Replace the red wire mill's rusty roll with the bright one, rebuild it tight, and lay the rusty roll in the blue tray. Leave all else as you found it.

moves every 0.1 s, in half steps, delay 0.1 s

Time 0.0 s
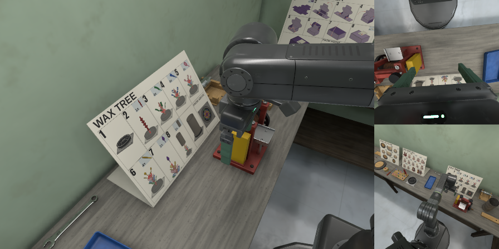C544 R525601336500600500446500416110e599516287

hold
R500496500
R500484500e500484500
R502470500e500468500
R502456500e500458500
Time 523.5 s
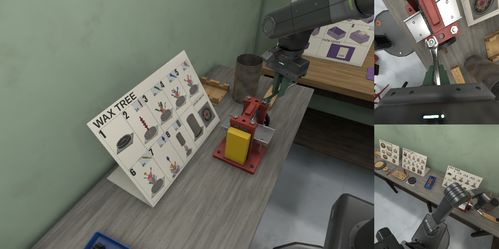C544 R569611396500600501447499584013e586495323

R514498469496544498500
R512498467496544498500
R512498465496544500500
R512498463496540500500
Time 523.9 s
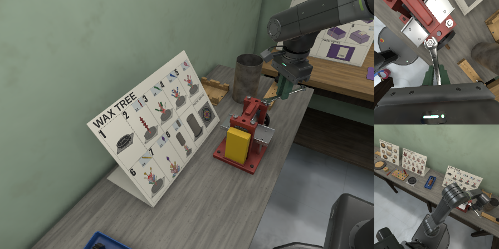C544 R570611393500600501470499595014e587494321

R507498474496524498500
hold
R503498486
hold
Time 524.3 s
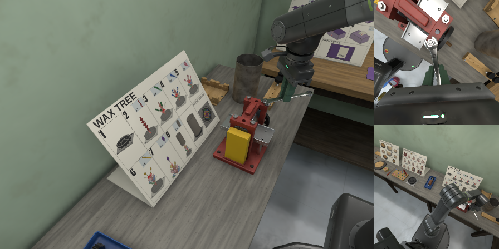C544 R571611390500600502485498599014e588493319

R503498490496498500500
R500498500496480500500
R501498510496470498500
R509498516498476498500
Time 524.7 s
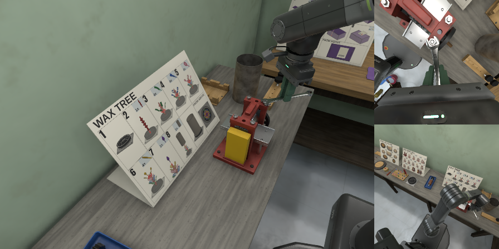C544 R571611391500600500476500597013e588493320

R519498515
R525490513
R516478507
R500468492
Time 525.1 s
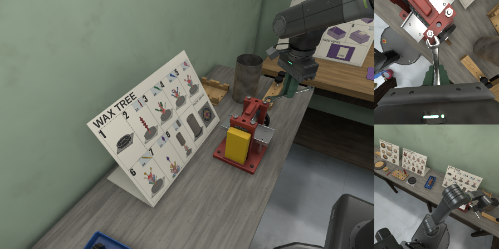C544 R575609394500600499469501595013e588494322

R479462473500498500500
R457466452500494500500
R441472435500492500500
R432478423500492500500
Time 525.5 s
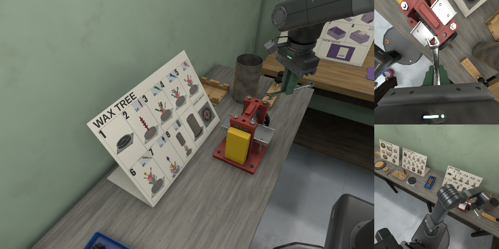C544 R567602385500600500466500594013e589491312

R426482422500492502500
R424486422500492502500
R422488422500492500500
R422490422498492500500
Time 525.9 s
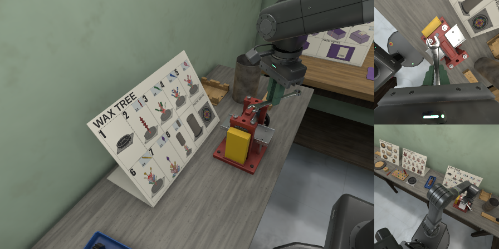C544 R551599369501600501461500592013e589489302

R420494422498492502500
R418496426498490502500
R416496428500490502500
R414496430500490500500
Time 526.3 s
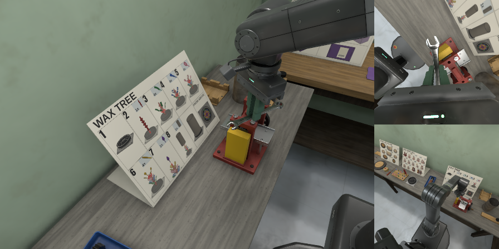C544 R534598353500600500454500589013e587488297

R414498430498490500500
R414502430498490502500
R412502432500490502500
R411502437500490502500
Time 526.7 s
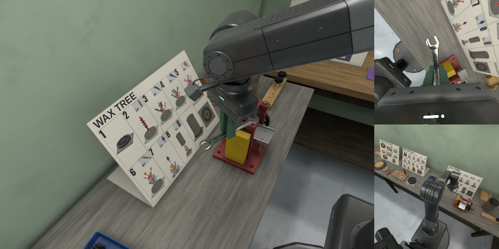C544 R516598338500600500448500585013e580489295

R409504439498490500500
R407506441498490500500
R405510443500488502500
R405512447500488502500
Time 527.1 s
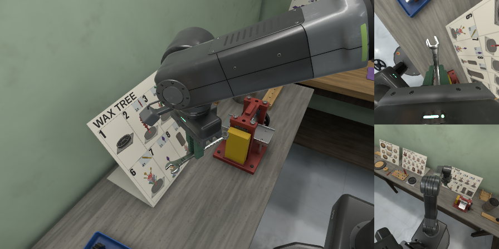C544 R496599325501600500441500581013e568493293

R403514451498488502500
R402516455498488502500
R402518457500488502500
R402520461500488500500
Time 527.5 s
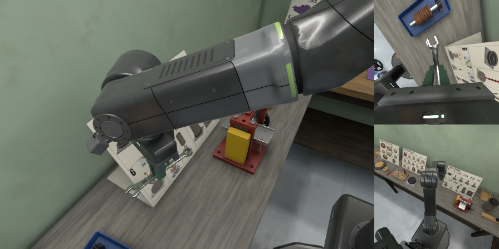C544 R475603315500600500434500575013e552500291

R402524467500488500500
R402528473500488502500
R403534477498488502500
R403540483498486502500
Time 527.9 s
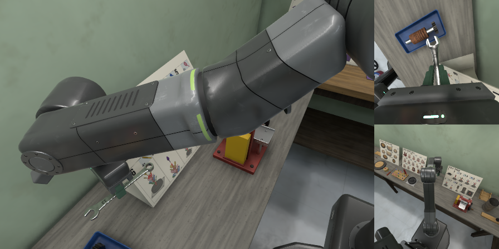C544 R456608310501600500428500570013e539509289

R405546489500486502500
R410552495500488502500
R414558498500488502500
R422568504500490502500
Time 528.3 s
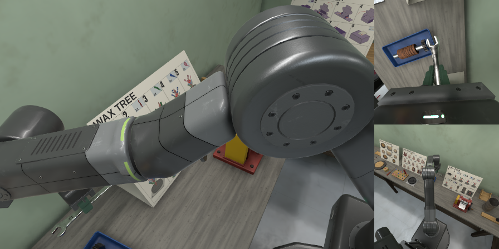C544 R433621307501600500421501562013e518530288

R432574508500490502500
R448574509500492502500
R464570506
R476568505500496502500
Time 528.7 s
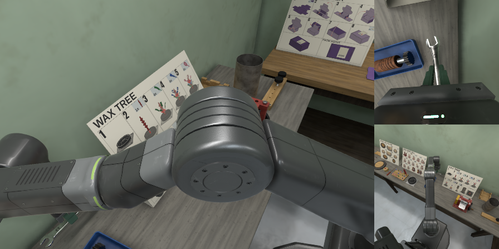C544 R421637308500600500418500558013e507549289

R486566505
R494556504
R498542502
R500530500
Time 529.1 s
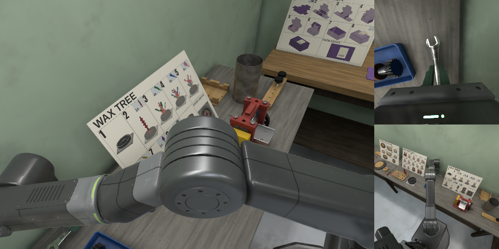C544 R418649309500600500417500556013e503558289

R504522500
hold
R502500502
hold
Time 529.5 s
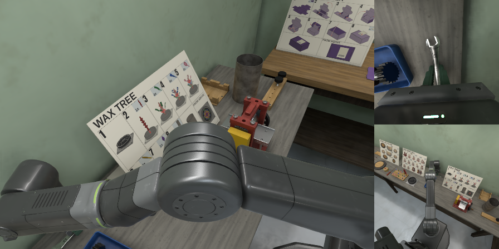C544 R418652309500600500417500556013e502559289

hold
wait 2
R504498502
hold
hold
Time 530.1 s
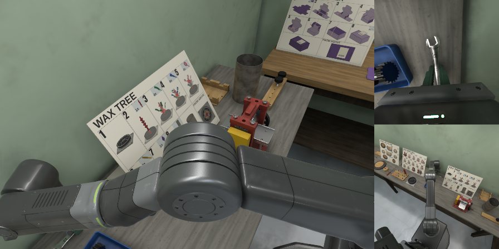C544 R418653309500600500417500556013e502559289

hold
R502498502500500500517
hold
hold
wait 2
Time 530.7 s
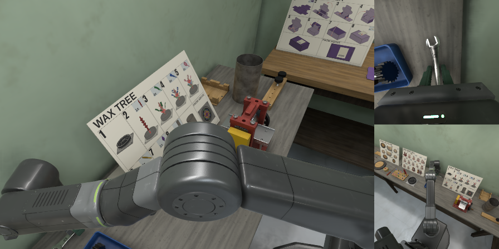C544 R418653309500600500417500556030e502560289

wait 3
R506480500500498500514
R510460501500496500500
R526444505500488500500
R547438510500476500500
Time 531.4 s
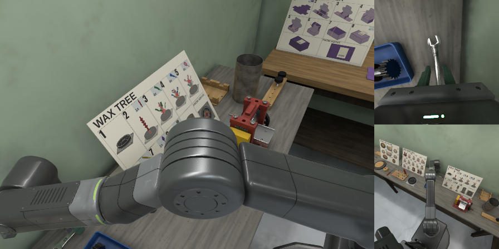C544 R419649309500600500417500555030e504556289

R569428514500464500500
R589424521500454500500
R600428529500448500500
R604434533500446498500
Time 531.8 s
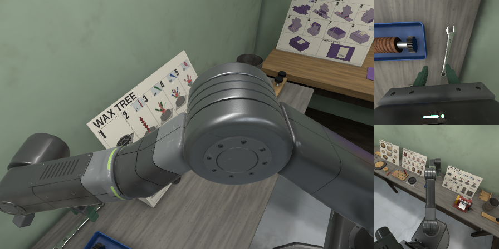C544 R435633313499600500404499528044e518530291

R604440539500446498500
R604444545500446498500
R605448549500446498500
R605450553500448500500
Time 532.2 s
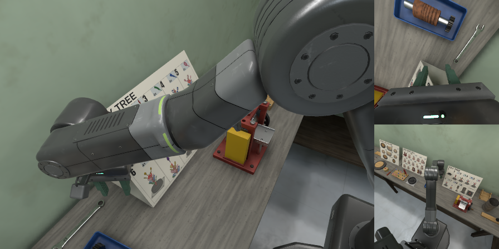C544 R454622320500600500400500493044e530516294

R603454557500448500500
R601456561500448498500
R600460565500450498500
R600462569500450498500
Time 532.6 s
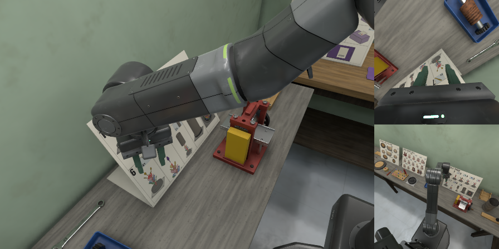C544 R478611334500600500413499451044e551502300

R598466571500450498500
R596468573502452498500
R596472577502452500500
R594474579500454500500
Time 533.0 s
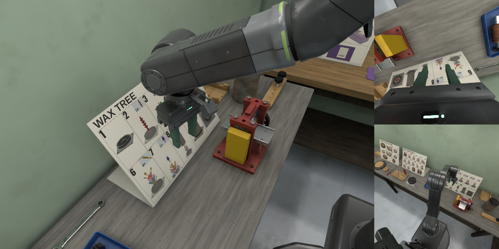C544 R499604349500600500436500423044e565496304

R592476581500454498500
R590478583502454498500
R591482585502456498500
R589484588500458498500
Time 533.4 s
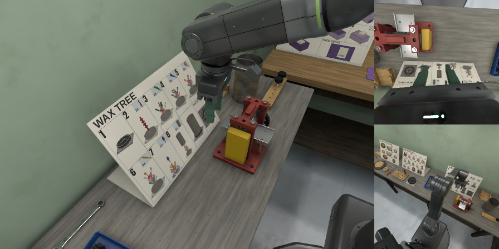C544 R518599367500600500465500406044e573494309

R587486592500458500500
R585490592502458500500
R583492592502458498500
R583496594502460498500
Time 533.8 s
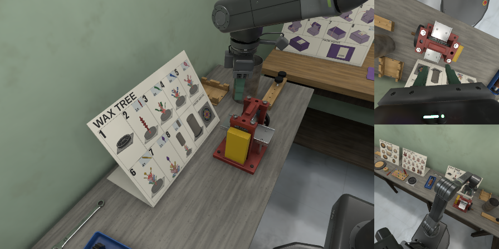C544 R537597386500600500496500400044e578494317

R581498596502462500500
R581502594502462500500
R579506596502462498500
R577510596500462498500
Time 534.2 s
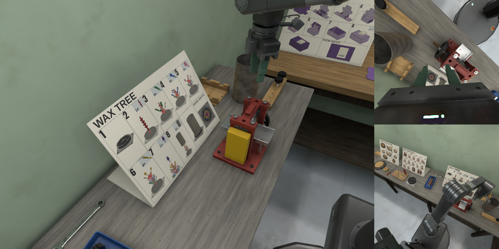C544 R552597404499600500522500402044e580497326

R575514596500464500500
R575518596502464500500
R573524594502464500500
R571532592502466500500
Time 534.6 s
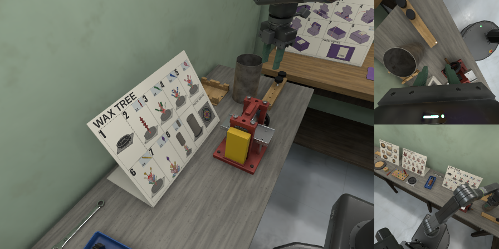C544 R570601428500600500550500414044e584507345

R569540591502468500500
R565548587502470500500
R556558579502472500500
R548564568502476500500
